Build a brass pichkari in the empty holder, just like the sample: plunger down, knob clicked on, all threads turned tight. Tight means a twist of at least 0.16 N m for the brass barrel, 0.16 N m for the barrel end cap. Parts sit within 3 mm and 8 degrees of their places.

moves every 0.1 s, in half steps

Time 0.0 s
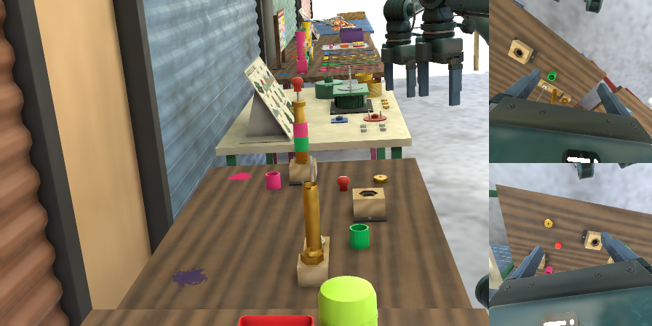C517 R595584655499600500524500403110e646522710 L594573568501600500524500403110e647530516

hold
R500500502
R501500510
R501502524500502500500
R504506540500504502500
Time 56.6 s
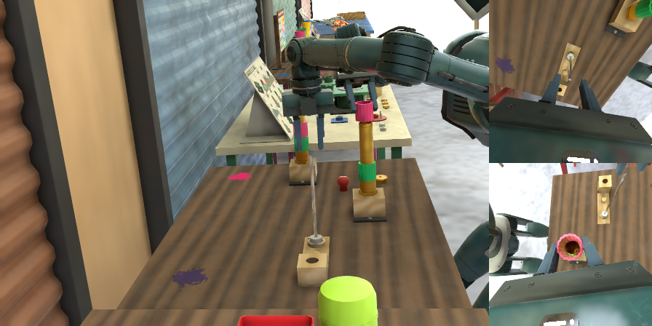C517 R564587624503579438400500495043e594578716 L526598582500600500600500496037e564541516

R504504492
R504506492
R502506496
R500510500
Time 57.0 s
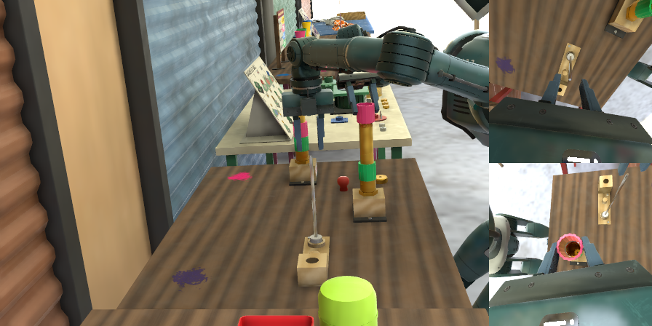C517 R565588623503579438400500495043e594579716 L526598582500600500600500496037e564541516

R500512500
R500510500
hold
hold
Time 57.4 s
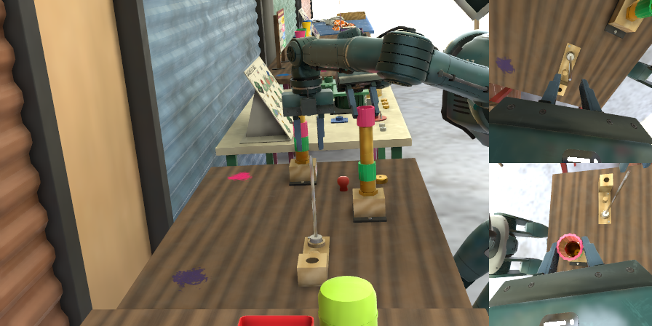C517 R565590623503579438400500495043e594580716 L526598582500600500600500496037e564541516

hold
R500524500
R500552500
R500572500
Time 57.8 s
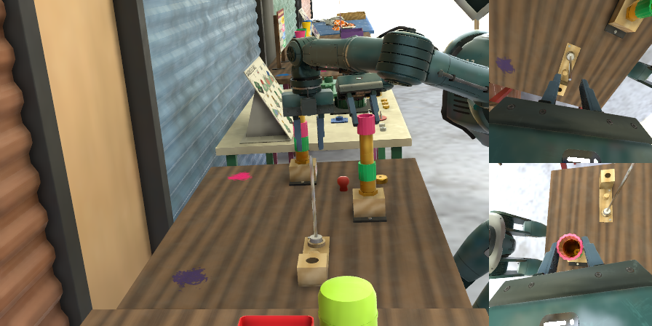C517 R565597623503579438400500495043e595582717 L526598582500600500600500496037e564541516

R500580500
R500576500
R500566500
R500546500
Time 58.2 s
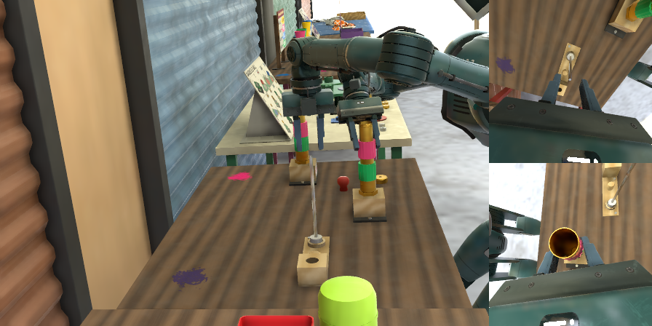C517 R565613623503579439400500495043e599590718 L526598582500600500600500496037e564541516

R502528500
hold
R500502500
hold
hold
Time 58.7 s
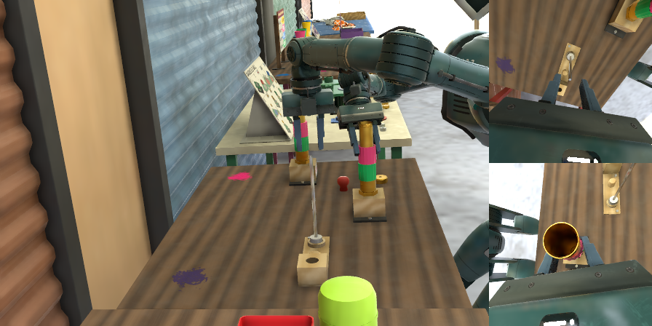C517 R565615623503579439400500495043e600592718 L526598582500600500600500496037e564541516

R500500498500498500515
hold
R500500500500500500500
hold
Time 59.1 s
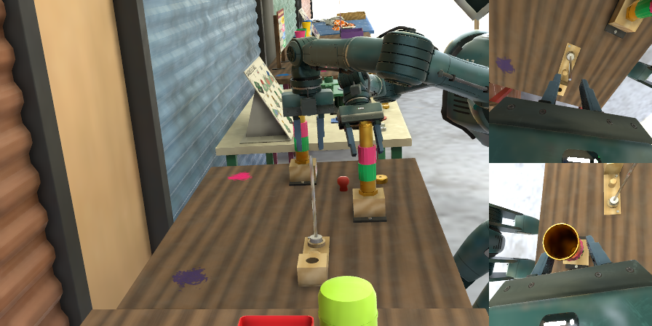C517 R565615623503579439400500494058e600592718 L526598582500600500600500496037e564541516

hold
hold
R499480516 L500518496
R500462538502500500500 L500538494
R508470562510500499500 L500550494
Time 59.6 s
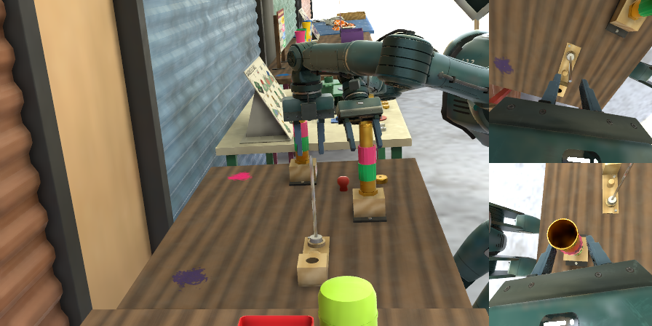C517 R565611626503579439400500494058e602590720 L526602581500600500600500496037e563542516

R517496579518500501504 L500552498500500500481
R530530594526500502500 L498544500
R538558602534500502500 L498530500500500500468
R542572606538500502500e568480538 L500514500
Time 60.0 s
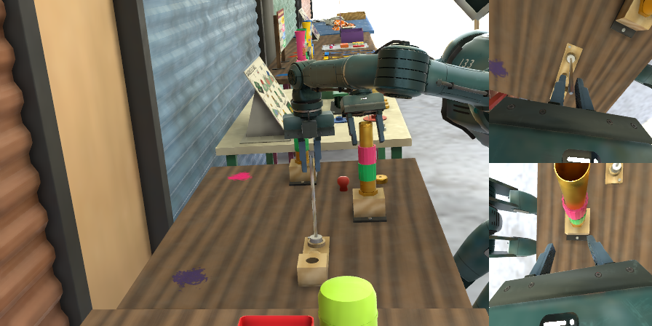C517 R571616646502589454400500495062e613586729 L526611581500600500600500496015e562546515

R542572606540500502504
R542570606540500502500
R542570604538500502500
R540568602538500502500
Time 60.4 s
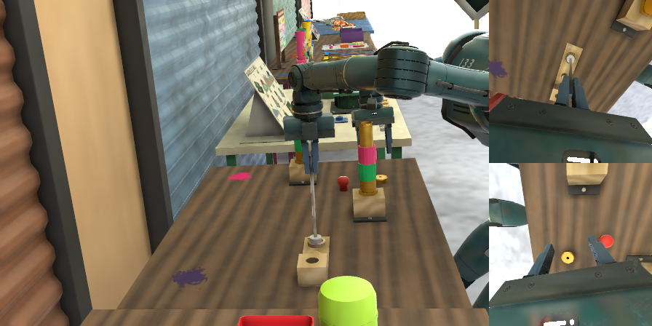C517 R580631668501598481400500495066e628583735 L526611581500600500600500496007e562547515

R538564592534500502500
R526554561524500503500
R512542529
R503526510504500500500
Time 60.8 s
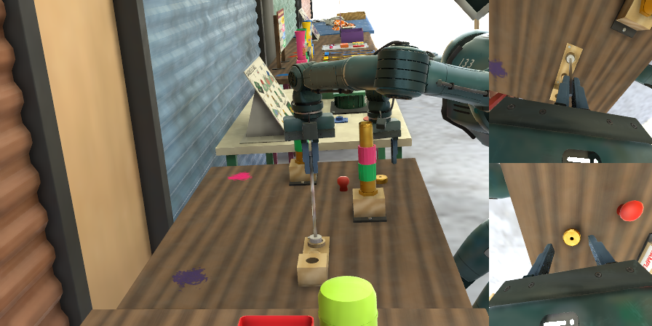C517 R586643682500600499400500495066e637582737 L526611581500600500600500496007e562547515

R502512504 L500500500
R500504500
hold
hold
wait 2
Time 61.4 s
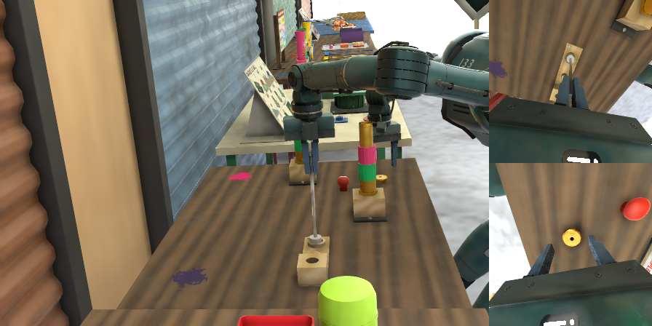C517 R586645683500600500400500495066e637583737 L526611581500600500600500496007e562547515

L500474500
L504446504e510472501
L519424519500496500500e511460509
L536412534500494500500e511454519
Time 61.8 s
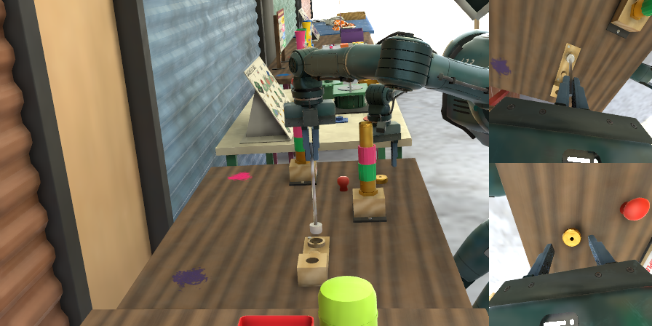C517 R586645683500600500400500495066e637582737 L527602583500600500600500497007e563542516

L549402547500492500500
L555398553500492500500
L555396555500492500500
L555398555500490500500
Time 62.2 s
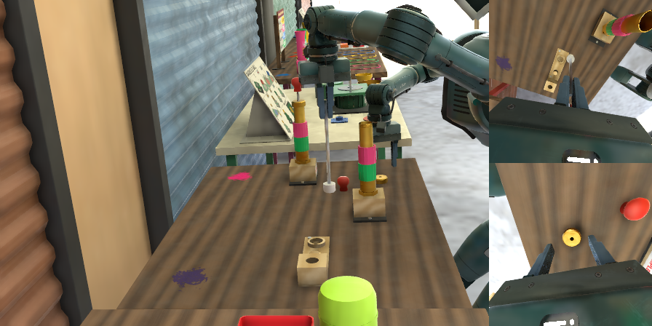C517 R586645683500600500400500495066e637583737 L538580593500600500600500503007e566531523

L558396557500490500500e523440549
L558396557500492500500e527440554
L558398557500492500500e529446556
L560404559500490500500e532452560
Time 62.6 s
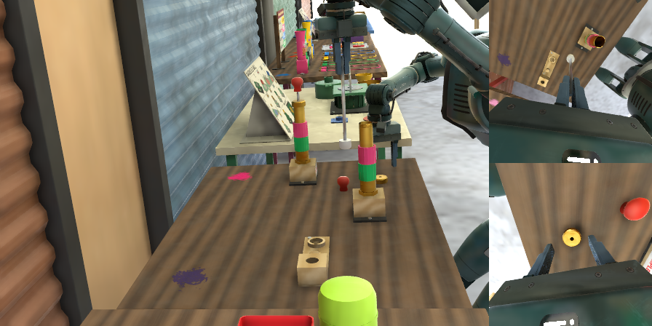C517 R586645683500600500400500495066e637582737 L551557605500600500599500510007e571518535

L568422568500490500500e534456566
L574448572500492500500e532464566
L558484557500494500500
L532510534
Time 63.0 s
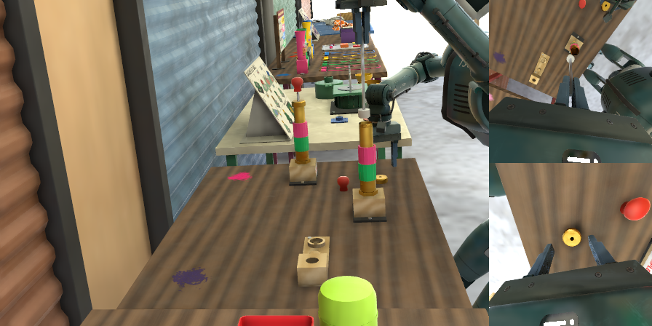C517 R586645683500600500400500495066e637583737 L565546619500600499599501516007e578511548

L513514515502498500500
L506508506
hold
hold
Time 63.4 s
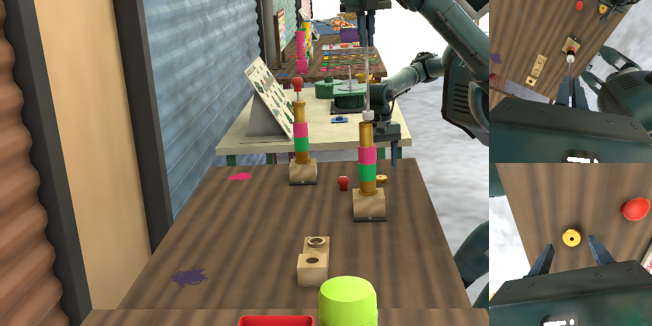C517 R586645683500600500400500495066e637582737 L567548621500600500598500517007e578511549

hold
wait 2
L495508510
L489514521
L493514516
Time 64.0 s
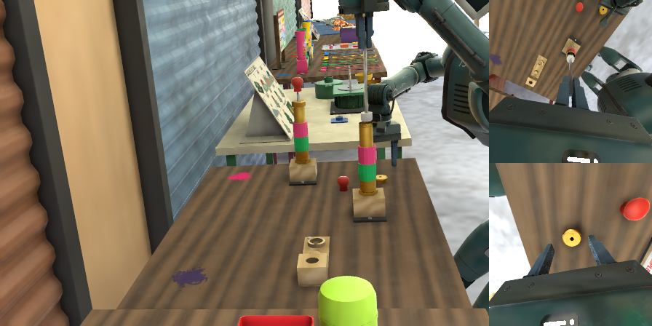C517 R586645683500600500400500495066e637582737 L566549623500600500598500517007e577511551

L498510506
L500510500
L500512500
L500512500
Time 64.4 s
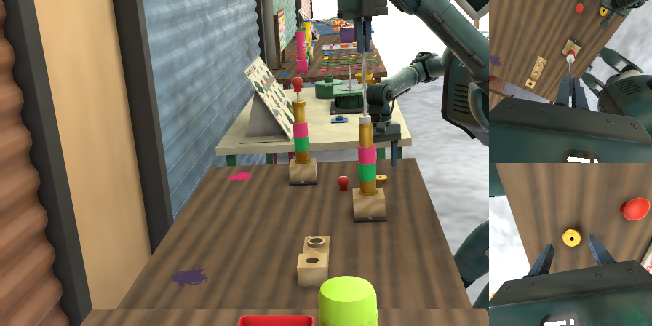C517 R586645683500600500400500495066e637582737 L566552624500600500599500517007e576512551

L500510500
hold
hold
hold
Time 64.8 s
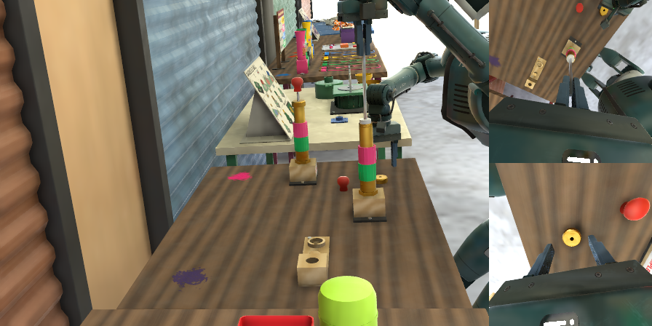C517 R586645683500600500400500495066e637582737 L566553624500600500598500517007e576513551

L500522500
L500548500
L498568500
L498578500e483516491
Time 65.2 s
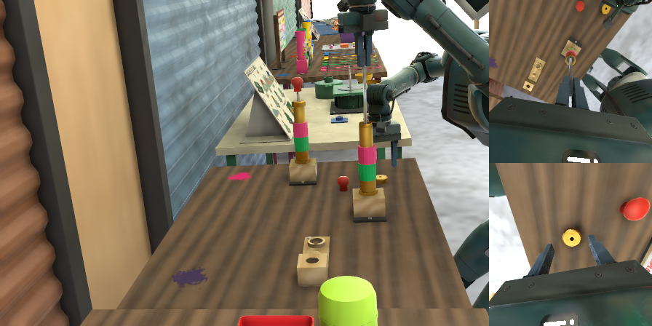C517 R586645683500600500400500495066e637582737 L566562624500600500599500517007e573515550

L498582500
L498582500
L498582500
L498580500
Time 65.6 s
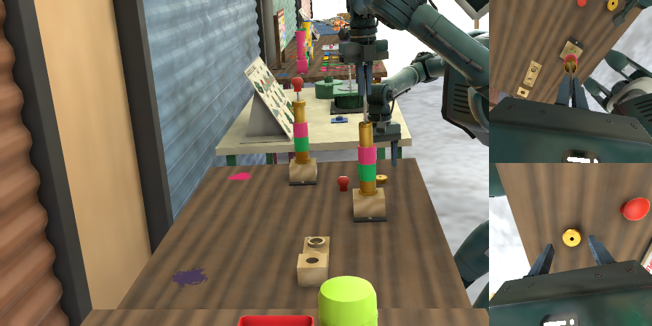C517 R586645683500600500400500495066e637582737 L566580624500600500599500517007e569520549

L500570500
L500558500
L498540500e494506506
L498524500
